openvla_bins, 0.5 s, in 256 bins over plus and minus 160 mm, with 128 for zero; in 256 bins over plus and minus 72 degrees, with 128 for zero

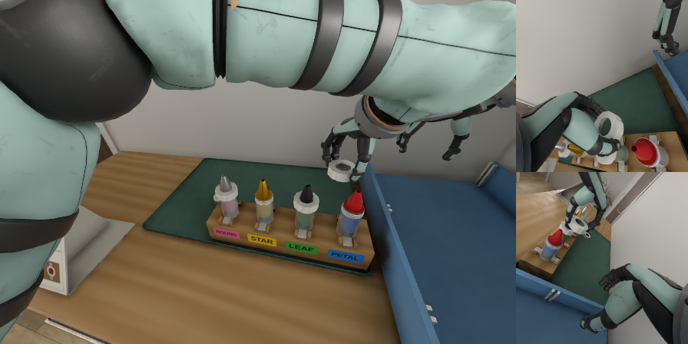R 335 -43 380, 6 82 57, -81 -29 50, 57, tips 13 4 104, 18 74 105, 3 74 105. L 157 -8 348, 7 81 58, 32 53 -78, 43, tips 13 -12 105, 18 -68 105, 3 -67 105. Base. Head 14 21. Camera 1275, -6 -82 -57

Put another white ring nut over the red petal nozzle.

128 128 128 128 128 128 180 128 128 128 128 128 128 128 128 128 145 163 124 128 125 126 88 128 128 128 128 127 129 128 128 128 128 128 128 128 128
